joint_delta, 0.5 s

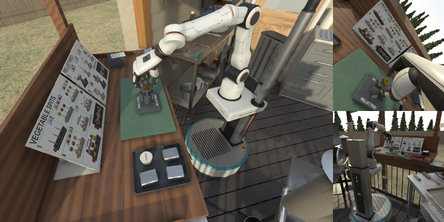R joints -10 8 91 -46 60 10, 682 18 1147, -3 -25 -97, 99 -15 1, 26, tips 21 33 177, 22 99 178, 10 62 95, -14 59 86, -31 57 79. Torso joints 492. Base. Camera 819 696 1649, -25 -66 -71, -94 35 0

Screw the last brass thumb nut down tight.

R475484519482512526501t500499500i500501500m500500510r500498506l501498505 B500500500
